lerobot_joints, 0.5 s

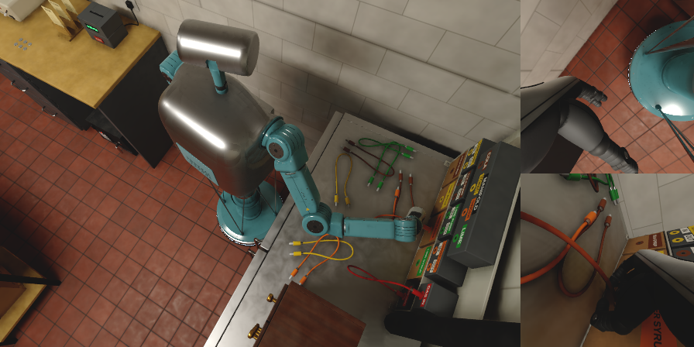R joints -21 37 69 83 62 -70 -78, 198 -745 1097, 8 -46 -88, 98 17 0, 9, tips 18 29 106, 18 64 108, 7 43 74. L joints 5 6 -33 25 17 -39 25, 93 230 658, -75 -4 -66, -65 -16 75, 96, tips 15 12 123, 21 -106 124, 4 -106 125. Torso joints 525. Base. Camera -353 -504 2282, 27 28 -92, 64 -77 -5
{"right_j1.pos": -20.8, "right_j2.pos": 37.5, "right_j3.pos": 69.2, "right_j4.pos": 82.7, "right_j5.pos": 61.8, "right_j6.pos": -70.5, "right_j7.pos": -78.5, "right_grip.pos": 10, "right_thumb_x.pos": 17.7, "right_thumb_y.pos": 29.3, "right_thumb_z.pos": 106.1, "right_index_x.pos": 17.9, "right_index_y.pos": 63.8, "right_index_z.pos": 107.9, "right_middle_x.pos": 6.5, "right_middle_y.pos": 43.3, "right_middle_z.pos": 74.0, "left_j1.pos": 5.5, "left_j2.pos": 6.1, "left_j3.pos": -33.0, "left_j4.pos": 24.7, "left_j5.pos": 17.4, "left_j6.pos": -38.9, "left_j7.pos": 25.2, "left_grip.pos": 100, "left_thumb_x.pos": 15.2, "left_thumb_y.pos": 12.0, "left_thumb_z.pos": 123.1, "left_index_x.pos": 21.2, "left_index_y.pos": -105.7, "left_index_z.pos": 124.2, "left_middle_x.pos": 4.1, "left_middle_y.pos": -106.2, "left_middle_z.pos": 125.3, "t1.pos": 525.3, "forward.pos": 0.0, "left.pos": 0.0, "turn_left.pos": 0.0}

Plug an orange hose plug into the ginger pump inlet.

{"right_j1.pos": -20.8, "right_j2.pos": 37.4, "right_j3.pos": 69.2, "right_j4.pos": 82.8, "right_j5.pos": 61.8, "right_j6.pos": -70.5, "right_j7.pos": -78.4, "right_grip.pos": 0, "right_thumb_x.pos": 17.7, "right_thumb_y.pos": 34.5, "right_thumb_z.pos": 106.2, "right_index_x.pos": 18.9, "right_index_y.pos": 54.3, "right_index_z.pos": 108.1, "right_middle_x.pos": 6.5, "right_middle_y.pos": 43.8, "right_middle_z.pos": 73.5, "left_j1.pos": 5.5, "left_j2.pos": 6.1, "left_j3.pos": -33.0, "left_j4.pos": 24.7, "left_j5.pos": 17.4, "left_j6.pos": -38.9, "left_j7.pos": 25.2, "left_grip.pos": 100, "left_thumb_x.pos": 15.2, "left_thumb_y.pos": 12.0, "left_thumb_z.pos": 123.1, "left_index_x.pos": 21.2, "left_index_y.pos": -105.6, "left_index_z.pos": 124.2, "left_middle_x.pos": 4.1, "left_middle_y.pos": -106.2, "left_middle_z.pos": 125.3, "t1.pos": 525.3, "forward.pos": 0.0, "left.pos": 0.0, "turn_left.pos": 0.0}
